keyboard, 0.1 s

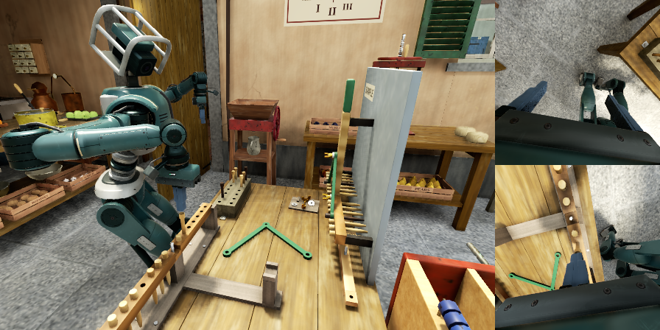R -187 367 622, 0 100 0, -97 0 26, 0. L -246 277 1380, 0 100 0, 23 0 -97, 110. Base. Camera 571, 0 37 93, 100 1 0

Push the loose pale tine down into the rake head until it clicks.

R> f9
